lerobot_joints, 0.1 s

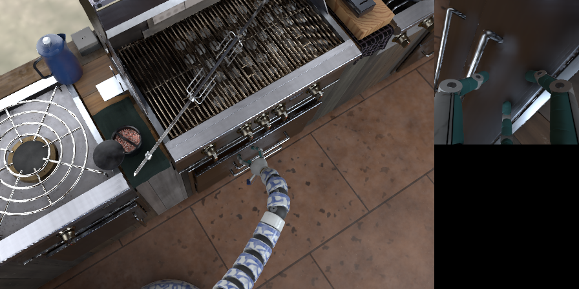R joints 0 13 11 12 69 -22 -72, 937 -196 494, 57 58 -58, 42 40 82, 72, tips 0 -43 147, 38 23 147, -39 23 147. Torso joints 315. Camera 334 -166 2313, 32 7 -94, 23 -97 1
{"j1.pos": 0.2, "j2.pos": 13.4, "j3.pos": 11.5, "j4.pos": 11.7, "j5.pos": 68.6, "j6.pos": -22.2, "j7.pos": -71.9, "grip.pos": 51, "thumb_x.pos": 0.0, "thumb_y.pos": -42.9, "thumb_z.pos": 146.7, "index_x.pos": 38.1, "index_y.pos": 22.7, "index_z.pos": 146.8, "middle_x.pos": -38.9, "middle_y.pos": 22.9, "middle_z.pos": 146.8, "t1.pos": 314.8}

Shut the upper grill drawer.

{"j1.pos": -1.0, "j2.pos": 14.2, "j3.pos": 10.9, "j4.pos": 10.8, "j5.pos": 67.3, "j6.pos": -21.5, "j7.pos": -72.5, "grip.pos": 51, "thumb_x.pos": 0.0, "thumb_y.pos": -42.8, "thumb_z.pos": 147.2, "index_x.pos": 38.6, "index_y.pos": 24.3, "index_z.pos": 146.9, "middle_x.pos": -38.5, "middle_y.pos": 23.6, "middle_z.pos": 146.8, "t1.pos": 314.7}
